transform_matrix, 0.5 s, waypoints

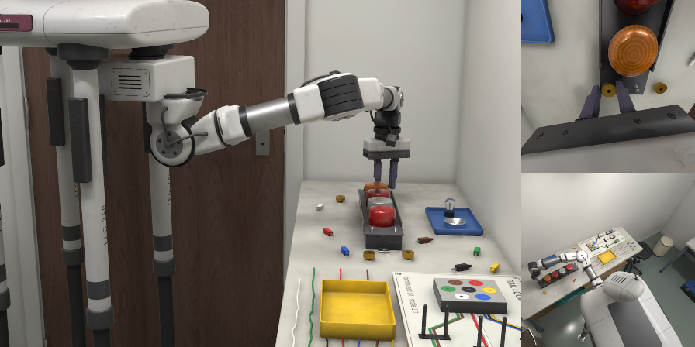R 632 413 915, 0 -1 -100, -87 -49 0, 28. Base. Camera 906 -1405 1389, -31 92 -24, 95 32 0
matrix: 0.485 -0.874 0.002 0.632 -0.874 -0.485 -0.011 0.413 0.011 0.003 -1.000 0.915; gripper: 0.028
base: 0.000 0.000 0.000

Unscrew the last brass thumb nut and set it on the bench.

matrix: 0.940 -0.341 0.001 0.632 -0.341 -0.940 -0.016 0.413 0.006 0.015 -1.000 0.917; gripper: 0.000
